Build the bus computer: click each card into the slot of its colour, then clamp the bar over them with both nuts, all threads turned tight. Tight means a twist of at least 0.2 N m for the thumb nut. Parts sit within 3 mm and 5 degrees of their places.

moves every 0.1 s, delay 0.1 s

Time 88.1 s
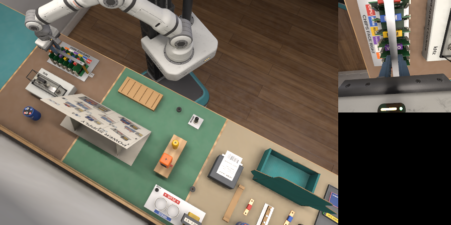C572 R359792426500600500452500412015e445699432

hold
hold
R500499500500500500515
hold
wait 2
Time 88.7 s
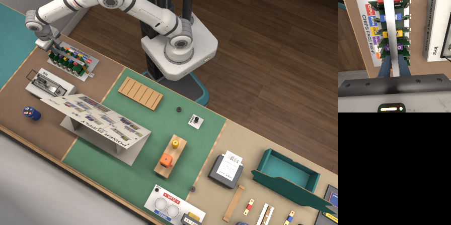C572 R358792426500600500452500412022e445699432

hold
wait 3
R501490499
R504480498
R515475492
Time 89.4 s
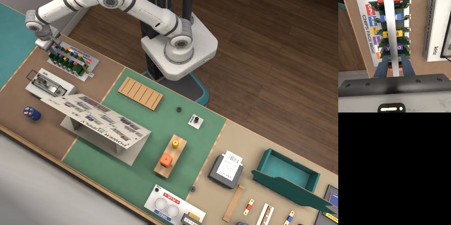C572 R359791426500600500452500413030e445699433

R529480485500500500509
R546487476
R557494470
R563498467500499500500
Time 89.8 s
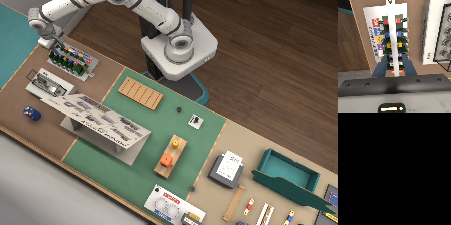C572 R369783421500600500452500413039e455691431

R564499466500498500500
R564500467
R564500466499498499500
R564500466499498499500
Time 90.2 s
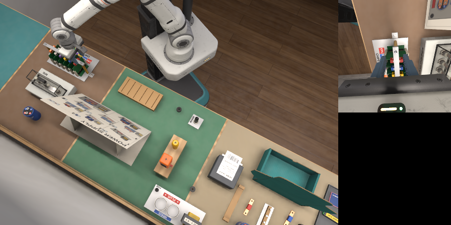C572 R394783407499600500453500412039e474681428

R564499466500498499500
R564500466500498499500
R564500466500498499500
R564500466499498499500
